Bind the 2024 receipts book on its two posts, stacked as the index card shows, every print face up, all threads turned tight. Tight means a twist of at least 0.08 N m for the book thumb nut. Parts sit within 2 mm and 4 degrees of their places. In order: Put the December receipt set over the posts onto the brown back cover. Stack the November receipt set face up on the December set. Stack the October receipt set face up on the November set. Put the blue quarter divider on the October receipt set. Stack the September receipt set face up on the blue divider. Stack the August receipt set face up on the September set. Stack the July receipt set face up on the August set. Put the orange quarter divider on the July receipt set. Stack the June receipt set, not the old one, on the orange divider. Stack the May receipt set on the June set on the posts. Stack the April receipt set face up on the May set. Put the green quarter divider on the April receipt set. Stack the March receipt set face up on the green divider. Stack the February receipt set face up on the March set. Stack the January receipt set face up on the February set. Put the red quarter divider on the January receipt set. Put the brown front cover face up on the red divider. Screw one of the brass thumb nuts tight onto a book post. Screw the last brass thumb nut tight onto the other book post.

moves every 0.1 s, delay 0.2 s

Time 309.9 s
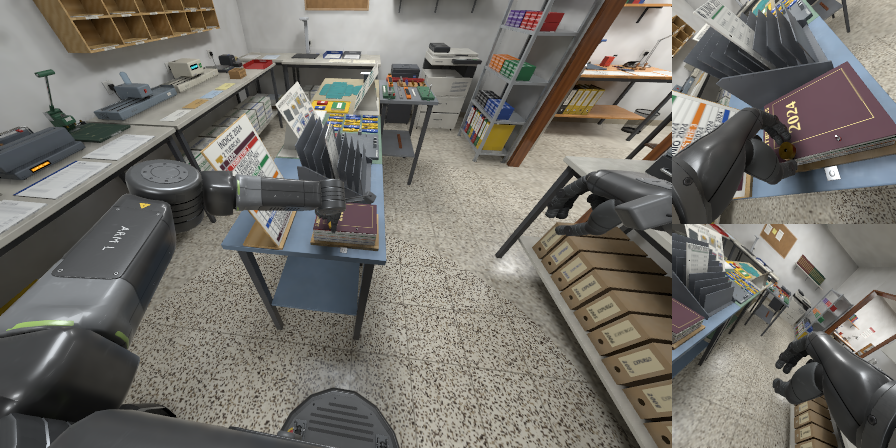C545 R593565318506594534515466593015t515532624i523561625m506562626r490540566l478539559e636550222 L496630381500600500513500401032t515477624i524430625m506430625r490460566l479461560e430557325 E508545

Lt500501500i500504500m500505500
Lt500501500i500504500m500505500
Li500504500m500505500
Li500505500m500500499
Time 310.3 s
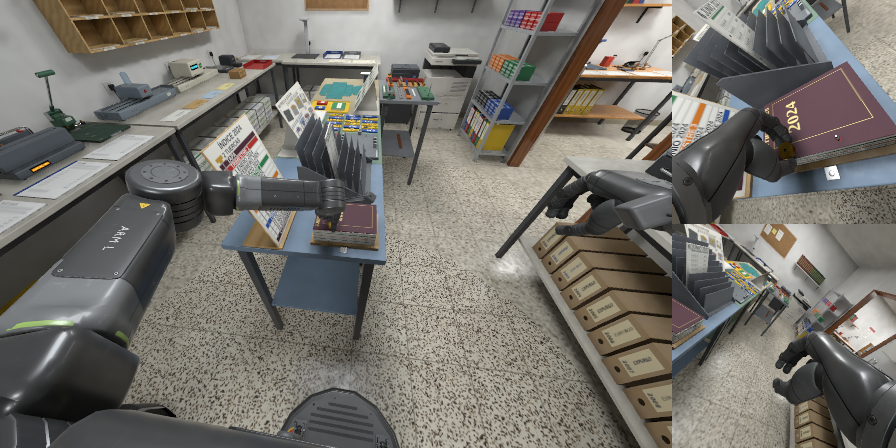C545 R593565318506594534515466593015t515532624i523561625m506562626r490540566l478539559e636550222 L496630381500600500513500401024t515474625i524435625m506436626r490460566l479461560e430557325 E508545

Lt500497499i500501500m500502499
Lt501486497i499504499m500506498r500500499l500499499
Lt502478494i498508497m500511496r500500497l500500497
Lt502479494i498509497l501500497
Lt502479494i498510497m499511496r500500497l501500497
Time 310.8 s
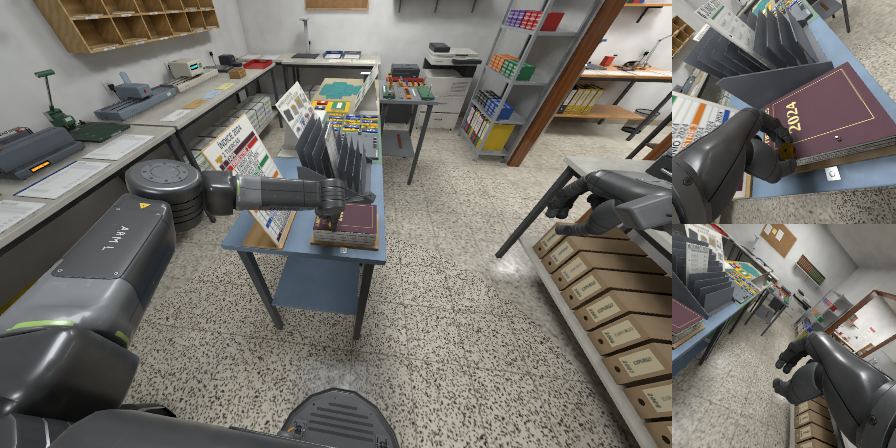C545 R593565318506594533515466593015t515532624i523561625m506562626r490540566l478539559e636550222 L496630381500600500513500401021t515474624i524437626m506438625r490460566l479461560e430557325 E508545

Lr500500497l501499497
Lr500500497
L499499500500506500500m500511495r500500497l500500498
L499499500500515500500r500500497l500500498
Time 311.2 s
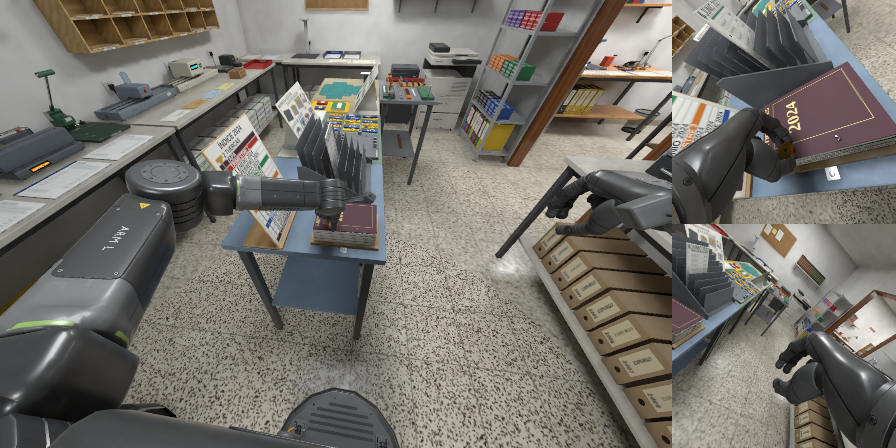C545 R593565318506594534515466593015t515532624i523561625m506562626r490540566l478539559e636550222 L496630381500600500513500401019t514472624i523438625m506439626r490460563l479461556e430557325 E508545

L499499499500522500500
L499499499500525499500
L500499499500526499500t500477492i499512495r500499498l500499499e483497496
L500499499500526500500t499474491i499514495m500511495
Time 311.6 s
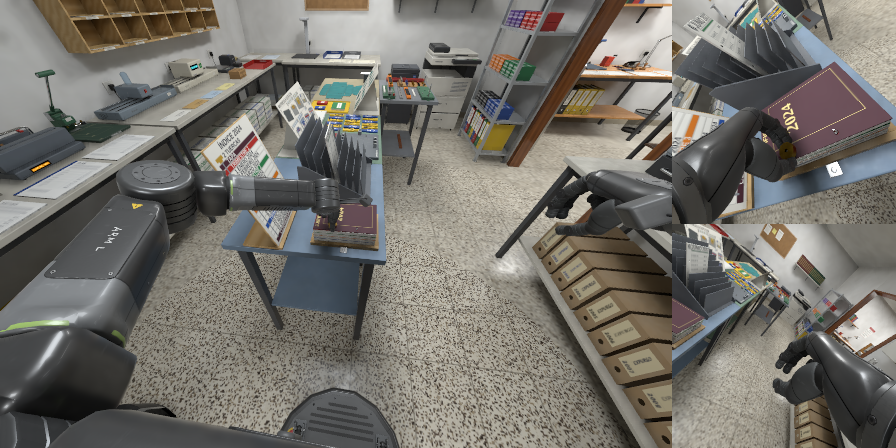C545 R593565318506594534515466593015t515532624i523561625m506562626r490540566l478539559e636550222 L496630381500600500496500400019t517472625i523437626m506440625r491460559l479460553e426557324 E508545

L500499499501521500500t498471489i499515494m500512494l500499499
Lr499499499l500499499
L500499499500503499500m499512495
Li497515495r499498499
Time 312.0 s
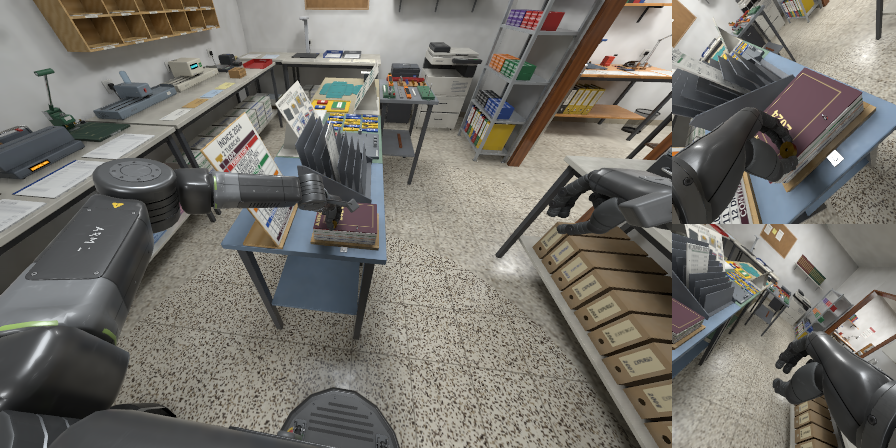C545 R593564318506594534515466593015t515532624i523561625m506562626r490540566l478539559e637550222 L496629381499600500463500407018t519472624i524437625m506440625r491459557l479459552e421555322 E508545

hold
Lt497472490
hold
L499499499500501500500
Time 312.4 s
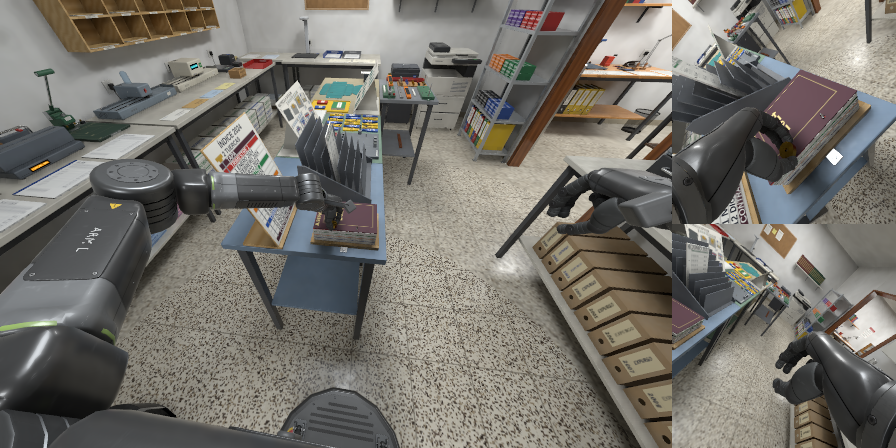C545 R593564318506594534515466593015t515532624i523561625m506562626r490540566l478539559e636550222 L496630381500600500460500408018t518471624i524438625m505440625r490457556l478458551e420556322 E508545

L499499499500507500500
L500499500500512500500t496473489e497497499
L500499500500510500500
hold
hold
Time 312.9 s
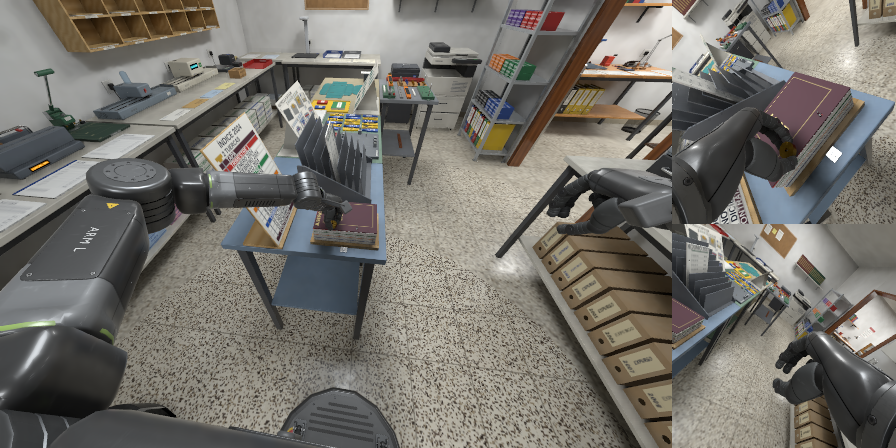C545 R593564318506594533515466593015t515532624i523561625m506562626r490540566l478539559e636550222 L496629381500600500451500413017t518471624i524438625m505441625r490457556l478458551e420555322 E508545

hold
L500499499500493500500t497486496i499508498m501506498
L500499499500485500500t500499500i500500501m500500501
L500498499500482500500t500501500i500499500m500499500
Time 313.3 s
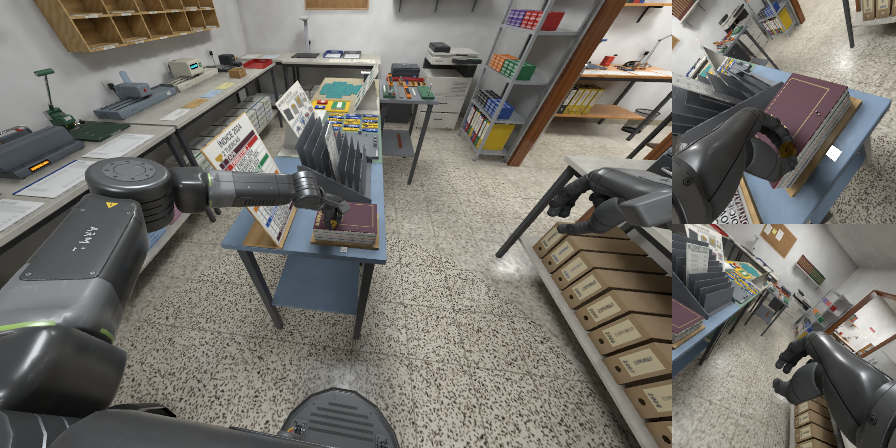C545 R593564318506594534515466593015t515532624i523561625m506562626r490540566l478539559e637550222 L496629381500600500450500413017t518471624i524438625m505441625r490457556l478458551e420555322 E508545

L500496499500483500500t500501499i499498499m499499499
L499486499500489500500t501501499i500498499m500498499e504490501
L498474498t501501500i500497500m500498500
L489469492500498500500t500507500i500492500m500489499r500500503l500502502
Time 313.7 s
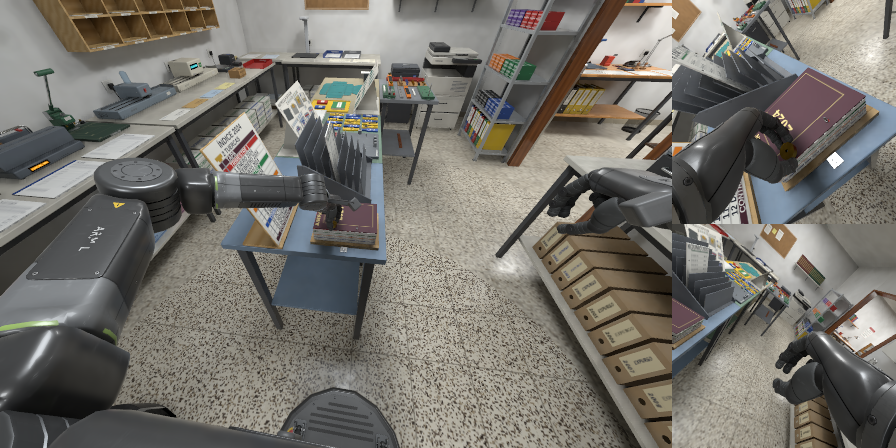C545 R593564318506594533515466593015t515532624i523561625m506562626r490540566l478539559e636550222 L496629381500600500472500404023t517475624i524436625m505438626r490457556l478458551e422555323 E508545

L478475484500498500500t498508500i499491500m501487500r500501504l501503503
L464483475500497500500t498505500m501490500r500502507l501502505
L456491469500496500500
L452496466499496500500r500499503e454495476
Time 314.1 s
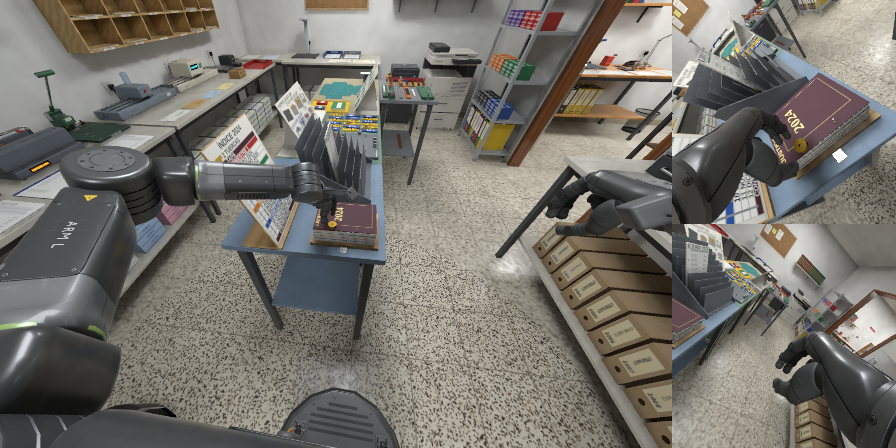C545 R592565318506594533515466593015t515532624i523561625m506562626r490540566l478539559e636550222 L491619377500600501475501403039t517481624i524427625m505427625r490458559l479461554e416550321 E508545

L452496466499496500500t499500500r500500502l500500502e454496472
L452496466500496500500r500500502e455495468
L451497466500495500500l500500502
L451497466499495500500
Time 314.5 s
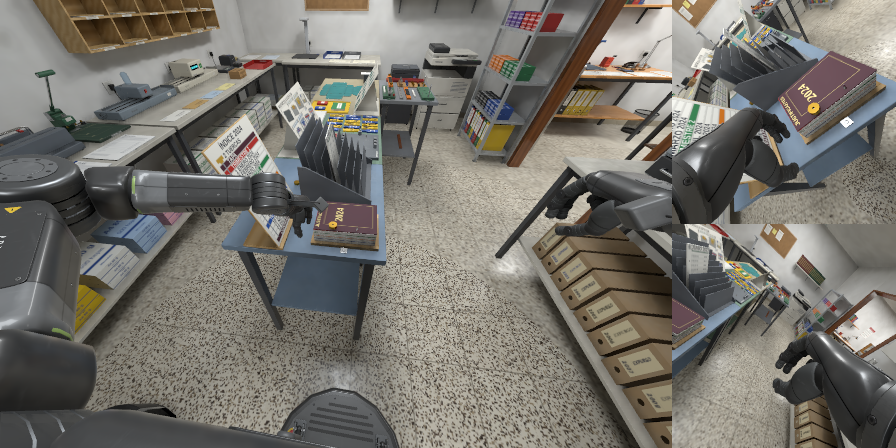C545 R593565318506594533515466593015t515532624i523561625m506562626r490540566l478539559e637550222 L473617364500600500481501402041t515482624i524426625m506425625r490459564l479461557e399548312 E508545

L450498468499495500500r500501501l500500502
L448500470499496501500
L448500472499496500500
L448501475499495500500
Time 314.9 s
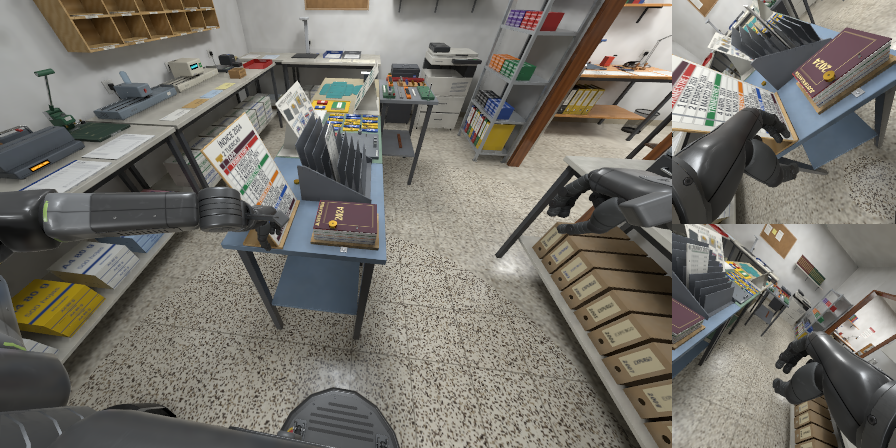C545 R593564318506594534515466593015t515532624i523561625m506562626r490540566l478539559e637550222 L453615351501600501487501401041t515482624i524426625m506425625r490460566l478461559e381548296 E508545

L447503477500495500500
L446504479500495501500
L445505481499495501500
L444506484499494500500
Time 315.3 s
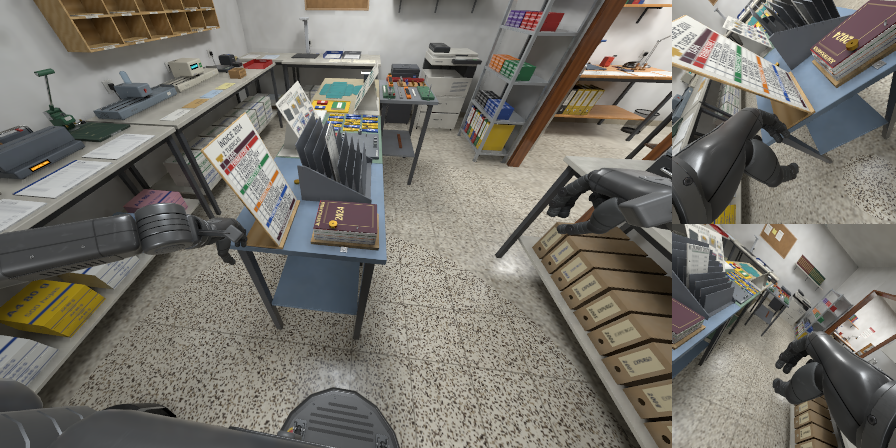C545 R593564318506594534515466593015t515532624i523561625m506562626r490540566l478539559e637550222 L432616341501600501494501400041t515482624i524426625m506425625r490460566l478461560e368552273 E508545

L444508486500494500500
L444509488500494500500e498509450
L445510490500495500500e501508459
L446509492500495500500e502505465
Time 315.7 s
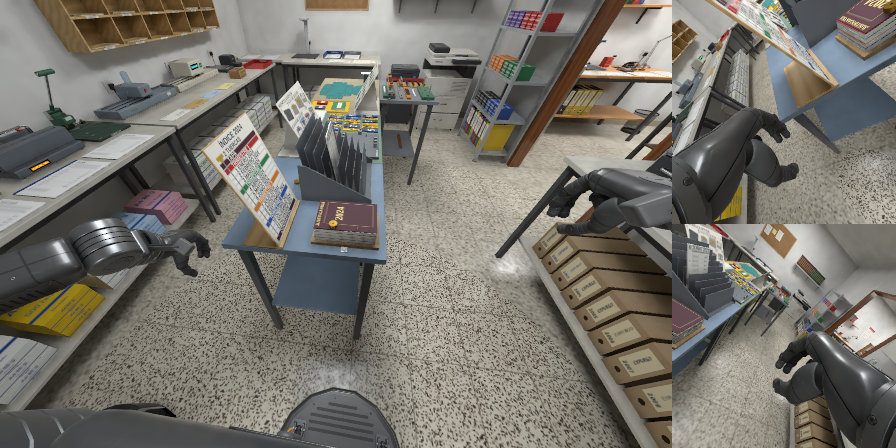C545 R593564318506594534515466593015t515532624i523561625m506562626r490540566l478539559e637550222 L409619334500600501502501400041t515482624i524426625m506425625r490460566l478461560e363556250 E508545

L448510492499495501500e503504473
L457507494500495501500
L468506496
L483503499500498500500
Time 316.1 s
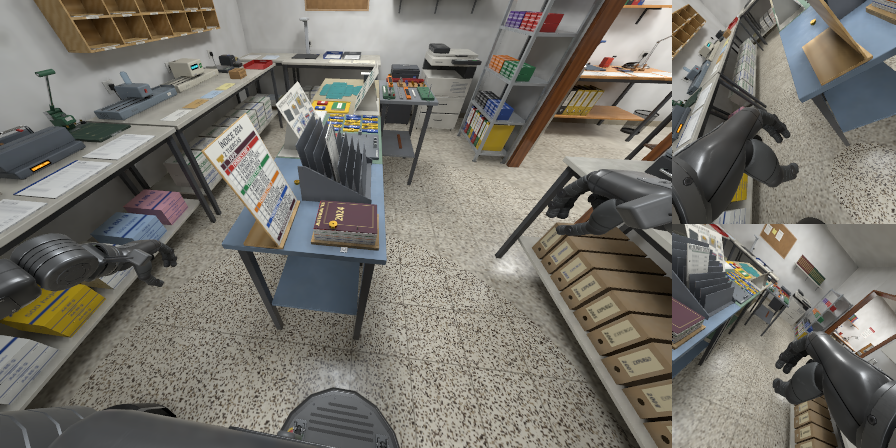C545 R593564318506594534515466593015t515532624i523561625m506562626r490540566l478539559e637551223 L387623330500600500509500400041t515482624i524426625m506425625r490460566l478461560e364559235 E508545

hold
L500499501
hold
hold
hold
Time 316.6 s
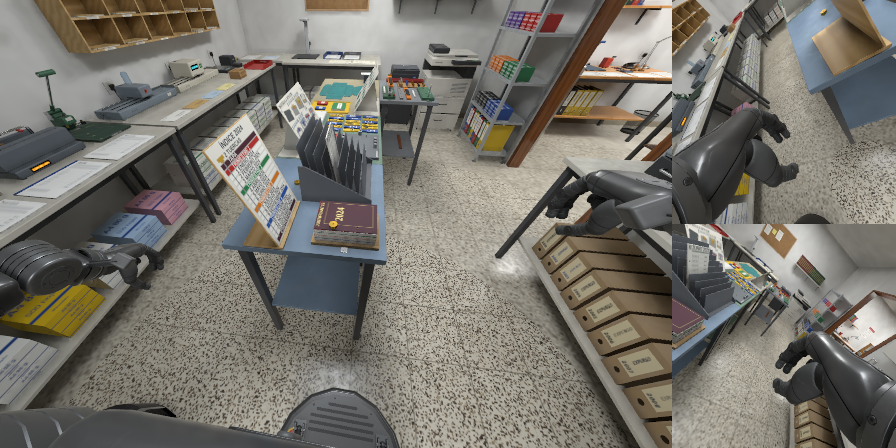C545 R593564318506594534515466593015t515532624i523561625m506562626r490540566l478539559e637550222 L381625330500600500511500401041t515482624i524426625m506425625r490460566l478461560e364559231 E508545

L501500501
L502500503
L503500503
hold
hold
